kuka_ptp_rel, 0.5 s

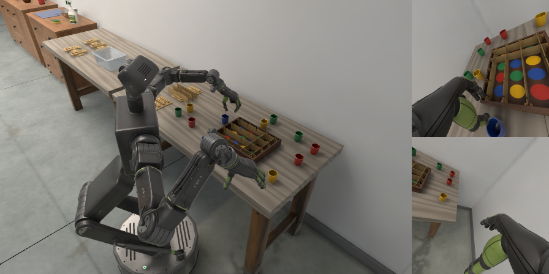R joints -16 87 61 115 92 -98 22, 349 -431 292, 0 0 -100, 100 0 0, 96, tips 15 -12 123, 21 106 124, 4 106 125, -13 107 122, -28 104 102. L joints 75 66 -68 103 77 -60 14, 530 289 115, 4 -3 -100, -92 40 -5, 37, tips 15 -21 124, 24 -73 125, 6 -73 126, -10 -41 66, -21 -39 60. Torso joints 332. Base. Camera 88 -1054 1012, 17 77 -62, 98 -22 0

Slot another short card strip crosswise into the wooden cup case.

L: PTP_REL {A1 -3.75, A2 15.09, A3 2.31, A4 1.94, A5 1.57, A6 1.97, A7 2.74}
L: GRIP(37.0)
